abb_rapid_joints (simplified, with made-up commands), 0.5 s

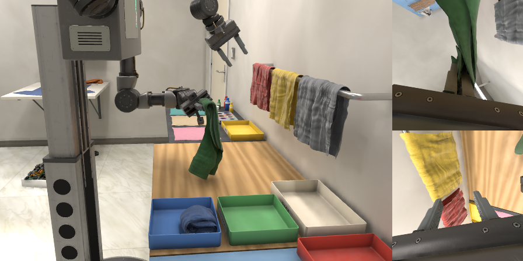R joints 125 -6 -118 120 -54 -22 -68, 496 37 466, 58 23 -78, -78 -13 -61, 60. L joints -6 -4 -2 106 -70 -5 154, 383 -47 301, 32 -95 5, 78 29 56, 4. Torso joints 942. Base. Camera 362 -1164 537, -1 96 -28, 100 1 1
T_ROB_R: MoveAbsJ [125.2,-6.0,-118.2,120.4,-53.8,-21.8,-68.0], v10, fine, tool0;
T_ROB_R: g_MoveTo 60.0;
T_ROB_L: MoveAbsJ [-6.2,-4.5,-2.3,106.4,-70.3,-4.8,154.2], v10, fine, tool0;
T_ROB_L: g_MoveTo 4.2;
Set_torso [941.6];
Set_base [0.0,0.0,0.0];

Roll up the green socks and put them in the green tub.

T_ROB_L: g_MoveTo 3.3;
